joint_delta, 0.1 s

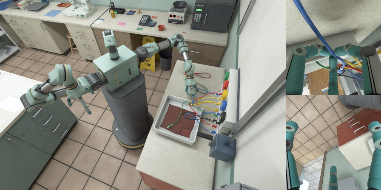R joints 163 69 -106 123 -110 162 116, 218 -344 441, 0 0 -100, 57 82 0, 142, tips 0 -82 147, 71 41 147, -71 41 147. L joints 65 87 -89 113 93 -31 -91, 462 397 74, 56 -36 -74, 54 84 0, 6, tips 0 11 133, 9 -6 133, -10 -6 134. Torso joints 434. Base. Camera 852 -349 1132, -51 33 -79, 63 77 -8

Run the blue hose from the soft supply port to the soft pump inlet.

R499500500500500499500500 L519520521515543458496494t500494496i492505494m508505494 B500500500
